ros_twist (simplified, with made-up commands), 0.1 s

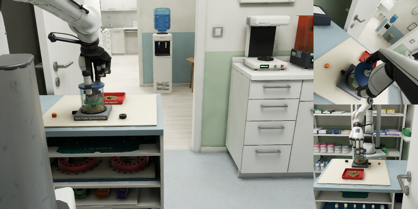R 534 -213 122, 0 1 -100, 96 -27 -1, 88, tips 22 10 177, 34 119 178, 9 118 178, -14 61 80, -31 60 72. Base. Camera -517 -143 397, 90 -29 -32, -31 -95 -1

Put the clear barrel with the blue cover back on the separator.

twist: {linear: {x: 0.002, y: -0.001, z: 0.013}, angular: {x: 0.00, y: 0.00, z: 0.00}}
gripper: {position: 0.092}
thumb: {thumb_x: -0.001, thumb_y: -0.014, thumb_z: 0.000}
index: {index_x: 0.000, index_y: 0.012, index_z: 0.000}
middle: {middle_x: 0.000, middle_y: 0.012, middle_z: 0.000}
ring: {ring_x: 0.000, ring_y: 0.000, ring_z: 0.000}
little: {little_x: 0.000, little_y: 0.000, little_z: 0.000}
cmd_vel: {linear: {x: 0.000, y: 0.000}, angular: {z: 0.00}}
